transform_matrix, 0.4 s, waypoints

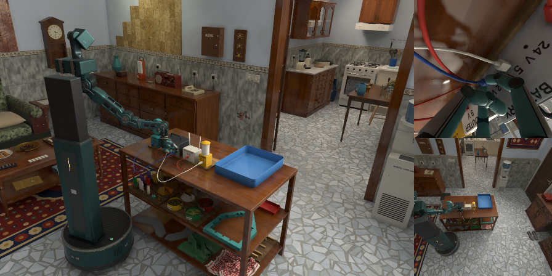R 312 -524 56, 50 -25 -83, 81 -20 55, 20, tips 0 30 106, 12 7 149, -10 6 149. Base. Camera -1512 -1458 1040, 87 32 -39, 36 -93 3
matrix: 0.306 0.809 0.501 0.312 0.947 -0.203 -0.250 -0.524 -0.100 0.551 -0.829 0.056; gripper: 0.020; thumb: 0.000 0.030 0.106; index: 0.012 0.007 0.149; middle: -0.010 0.006 0.149
base: 0.000 0.000 0.000

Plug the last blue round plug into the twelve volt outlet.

matrix: 0.313 0.806 0.502 0.326 0.944 -0.208 -0.256 -0.528 -0.102 0.554 -0.826 0.056; gripper: 0.022; index: -0.012 -0.007 0.131; middle: 0.013 -0.008 0.131
